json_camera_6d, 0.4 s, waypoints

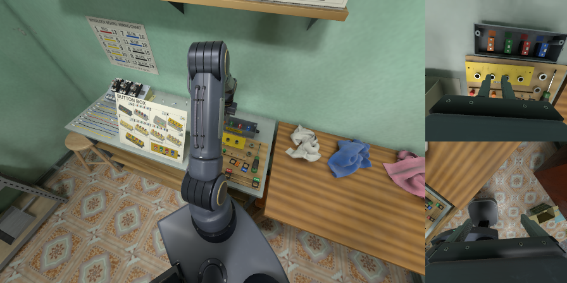R 470 280 269, 0 57 82, 50 71 -49, 110. L 66 -123 861, 0 57 82, 94 27 -19, 22. Base. Head 60 55. Camera 1557, 0 -57 -82
{"right": {"position": [0.470, 0.280, 0.269], "rotation": [0.865, -0.412, 0.287, 0.502, 0.710, -0.494], "gripper": 0.110}, "left": {"position": [0.066, -0.123, 0.861], "rotation": [0.332, -0.777, 0.536, 0.943, 0.273, -0.189], "gripper": 0.022}, "base": [0.000, 0.000, 0.000], "head": [1.043, 0.964]}

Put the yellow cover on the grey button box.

{"right": {"position": [0.470, 0.280, 0.269], "rotation": [0.865, -0.412, 0.287, 0.502, 0.710, -0.493], "gripper": 0.110}, "left": {"position": [0.065, -0.055, 0.873], "rotation": [0.329, -0.773, 0.543, 0.944, 0.269, -0.189], "gripper": 0.091}, "base": [0.000, 0.000, 0.000], "head": [1.043, 0.964]}
